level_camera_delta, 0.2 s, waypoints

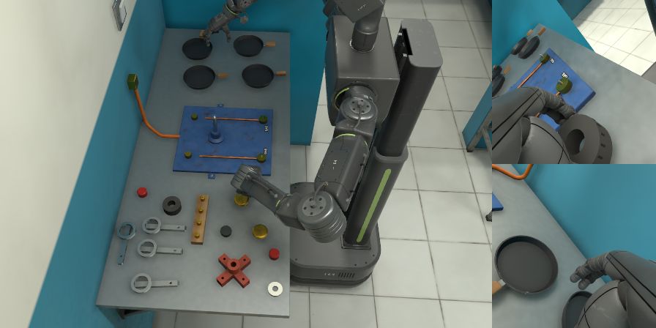R -107 1162 1443, 0 100 0, -98 0 -21, 68, tips 13 -1 105, 20 80 105, 5 80 105, -8 34 55, -18 33 50. L 29 1238 820, 1 100 -1, -15 -1 -99, 49, tips 13 -9 105, 20 -70 105, 5 -71 105, -8 -34 50, -18 -33 45. Base. Camera 1279, 0 81 59, 100 0 0

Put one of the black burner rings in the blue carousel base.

R501500500500500499499t500500500i500500500m500500500r500500500l500500500 L422487580500472501486t501476496i499510499m500513497r500499498l500499499 B500500500
